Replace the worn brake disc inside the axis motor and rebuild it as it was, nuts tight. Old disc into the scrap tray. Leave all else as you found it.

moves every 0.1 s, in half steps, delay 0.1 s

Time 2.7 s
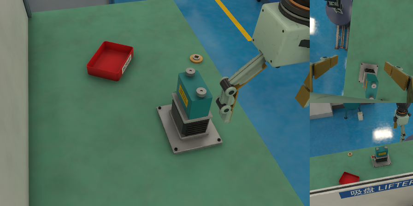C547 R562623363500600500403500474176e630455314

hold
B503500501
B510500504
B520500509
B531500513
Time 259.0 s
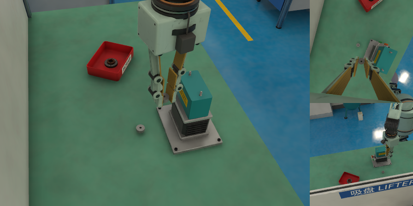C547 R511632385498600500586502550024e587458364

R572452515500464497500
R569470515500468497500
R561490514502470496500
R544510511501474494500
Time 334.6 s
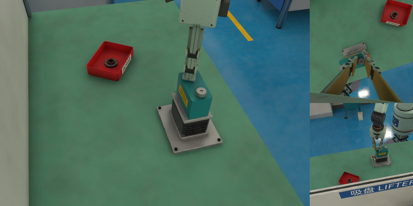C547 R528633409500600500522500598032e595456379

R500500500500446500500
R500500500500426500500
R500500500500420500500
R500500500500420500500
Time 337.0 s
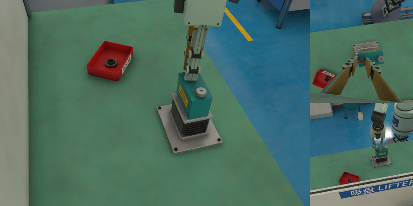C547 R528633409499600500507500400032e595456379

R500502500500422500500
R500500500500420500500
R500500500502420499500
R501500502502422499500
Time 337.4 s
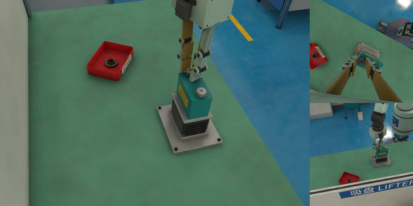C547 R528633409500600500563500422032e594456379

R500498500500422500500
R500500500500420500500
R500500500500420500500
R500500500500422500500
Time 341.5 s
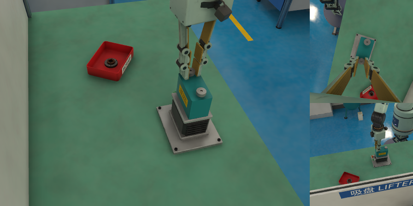C547 R528633409500600500406500467024e594456379

R500500500498580501500
R500500500500578500500
R500500500500578500500
R500500500500580500500
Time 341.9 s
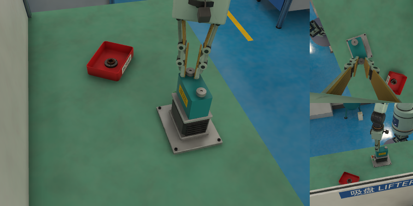C547 R528633410500600500404500526024e594456379

R500500500500580500500
R500500500500580500500
R500500500500580500500
R500500500500580500500
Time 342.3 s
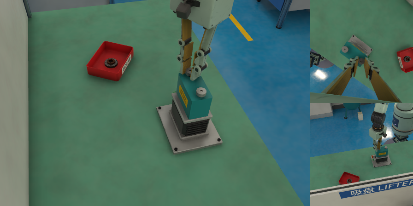C547 R528633409500600500436500576024e594456379

R500500500501580502500
R500500500501580502500
R498500501500580500500
R498500501500568500510
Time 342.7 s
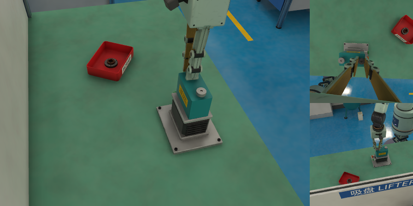C547 R528633409500600500490500600024e594456379

R498500501500536500508
hold
R500500500
R502498499500488500500
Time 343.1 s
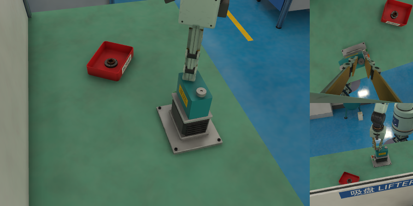C547 R528633410500600500522500598032e594456379

R500498500500456500500
R500500500500430500500
R500502500500420500500
R500500500500420500500
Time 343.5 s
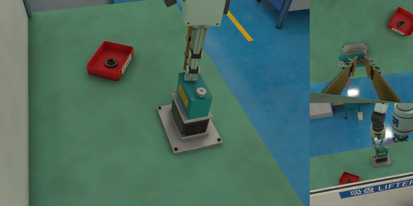C547 R528633410500600500492500600032e594456379

R500500500500420500500
R500500500500422500500
R500500500500422500500
R500500500500420500500
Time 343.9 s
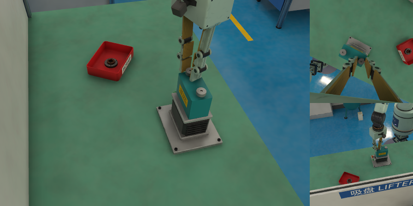C547 R528633410500600500437500578032e594456379

R500500500500420500500
R500500500500422500500
R500500500500422500500
R500500500500420500500
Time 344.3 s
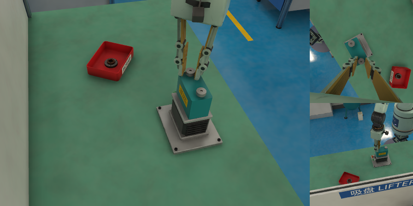C547 R528633410500600500404500528032e594456379

R500500500500420500500
R502500499500422500500
R502500499500422500500
R500500500500420500500
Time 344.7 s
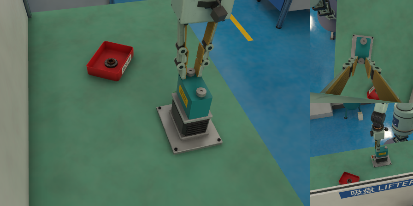C547 R528633409499600500405499469032e595456379

R498500501502420499500
R500500500502420499500
R500500500500422500500
R500500500500422500500
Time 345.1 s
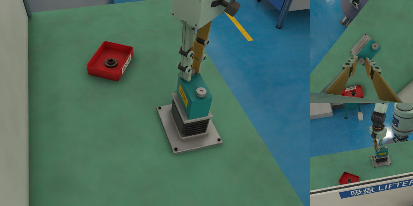C547 R528633409500600500440500420032e594456379

R500500500500422500500
R499500498500420500500
R500500500500420500500
R500500500500422500500
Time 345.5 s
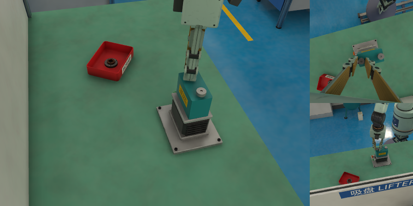C547 R528633409500600500495500400032e594456379

R500500500500422500500
R500500500500420500500
R500500500500420500500
R500500500500422500500
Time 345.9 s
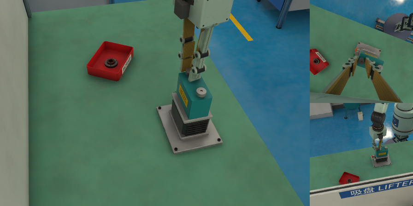C547 R528633409500600500553500415032e594456379

R500500500500422500500
R500500500500420500500
R500500500500420500500
R500500500501422502500
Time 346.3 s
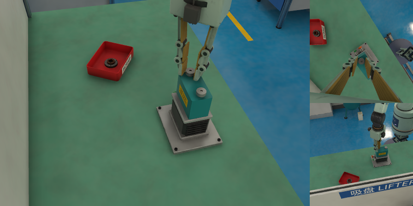C547 R528633409500600500592500460032e594456379

R500500500501422502500
R500500500500420500500
R500500500500420500500
R500500500500426500500
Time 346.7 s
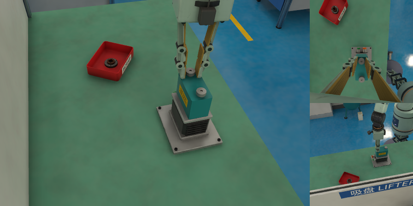C547 R528633409500600500598500519032e594456379

R501500502500452500500
R500500500500482500500
R500500500
hold
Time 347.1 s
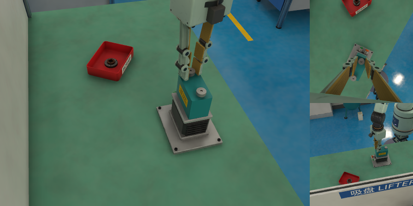C547 R528633410500600500584500554032e594456379

R500500500500502500468
hold
R500500500
hold
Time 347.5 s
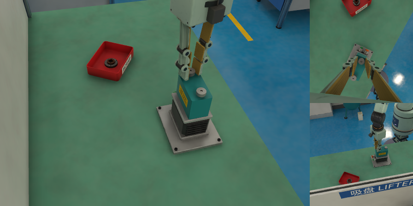C547 R528633409500600500585500553030e595456379

hold
hold
hold
hold
R498500501500532500500
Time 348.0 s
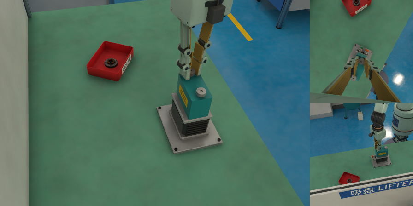C547 R528633409500600500585500553024e595456379

R498500501500566500500
R498500501500580500500
R498500501500582500500
R498500501500582500500
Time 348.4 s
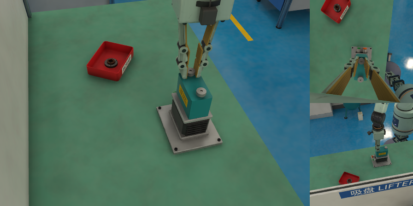C547 R528633409500600500600500510024e594456379

R498500501500582500500
R498500501500582500500
R500500500500574500500
R500500500500554500500
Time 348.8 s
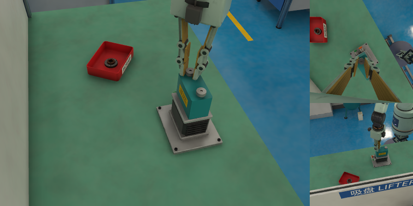C547 R528633409500600500588500452024e594456379

R500500500500538500500
R498500501500530500500
R498500501500528500500
R498500501500528500500
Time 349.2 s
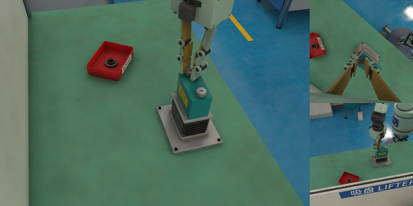C547 R528633409500600500571500429024e594456379

R500500500500528500500
R500500500500528500500
R500500500500528500500
R500500500500528500500
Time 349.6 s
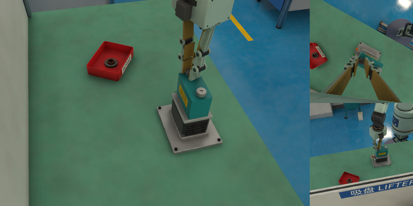C547 R528633409500600500555500417024e594456379

R500500500500528500500
R500500500500496500500
hold
hold
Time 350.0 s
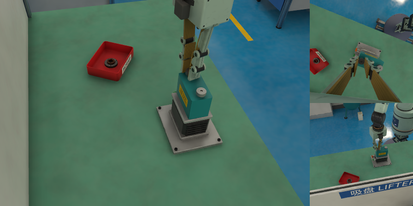C547 R528633409500600500549500413024e594456379

hold
hold
R500500500500534500500
R500500500500568500500
R500502500500582500500
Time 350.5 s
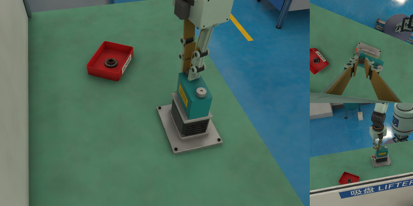C547 R528633409500600500542500409024e594456379

R500502500500582500500
R500502500500584500500
R500500500500584500500
R500500500500582500500
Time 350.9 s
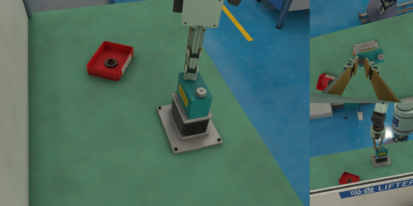C547 R528633409500600500481500402024e594456379

R500500500500582500500
R500500500500584500500
R500500500501584502500
R500500500501584502500
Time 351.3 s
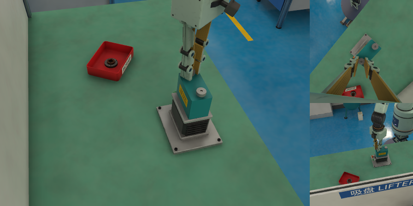C547 R528633409500600500428500430024e594456379

R500500500498586501500
R500500500498586501500
R500500500498586501500
R500500500500584500500
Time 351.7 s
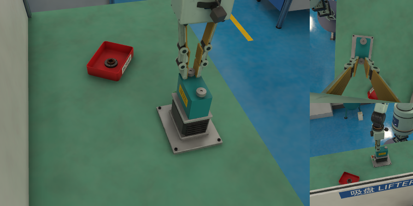C547 R528633410500600500401500485024e594456379

R498500501500582500500
R500500500500584500500
R500500500501586502500
R500498500500584500500
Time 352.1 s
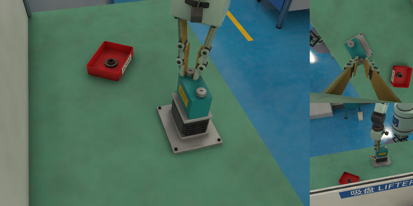C547 R528634410500600500411500546025e594456379

R500498500500582500500
R500498500500584500500
R500498500500584503500
R498500501500584500500
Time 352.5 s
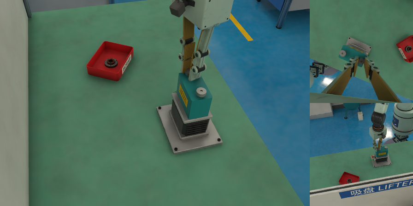C547 R528634409500600500454500589024e594456379

R500500500500584500500
R498500501500580500500
R500498500501550502500
hold
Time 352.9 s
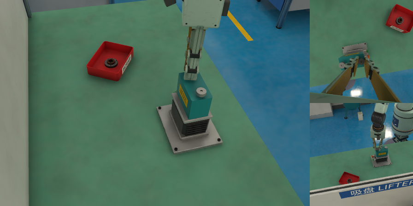C547 R528634409500600500513500599024e594456379

R500498500500504500500
hold
R500498500500502500518
hold
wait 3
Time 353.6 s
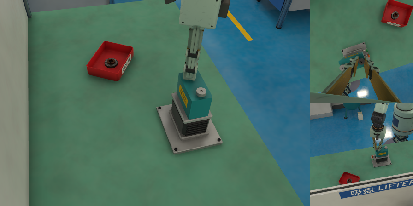C547 R528634409500600500520500598023e594456379

hold
hold
hold
R500498500
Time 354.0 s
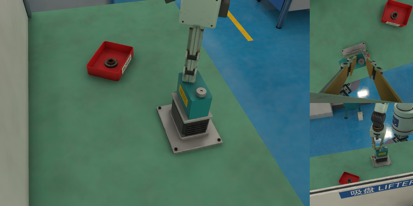C547 R528633409500600500521500598042e594456379

R500482500
R502462499500500500506
R512444496
R526438488500500500528
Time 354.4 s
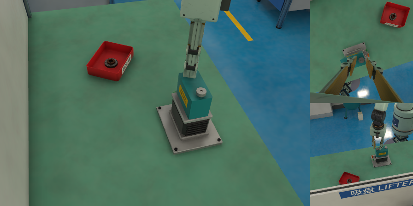C547 R528628409500600500521500598042e597454377

R550444476
R567456466499500498524
R562468470
R544480479
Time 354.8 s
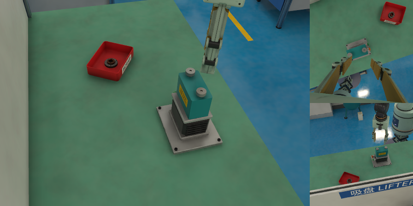C547 R539616404499600501521499598080e610444371

R521492488
hold
hold
hold
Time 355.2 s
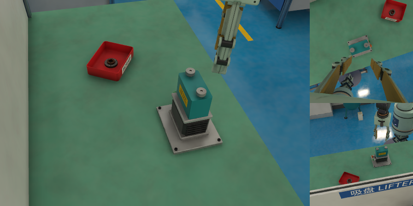C547 R544615402499600500521500598080e615441369

hold
hold
hold
hold
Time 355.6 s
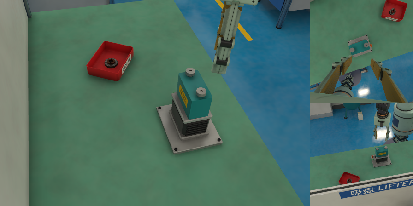C547 R544615402500600500521500598080e614441369

hold
hold
hold
hold
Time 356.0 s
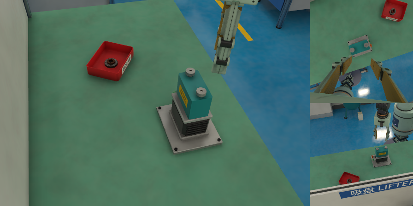C547 R544615402500600500521500598080e614441369

hold
hold
hold
hold
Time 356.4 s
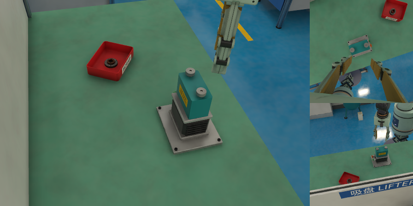C547 R544615402500600500521500598080e614441369

done
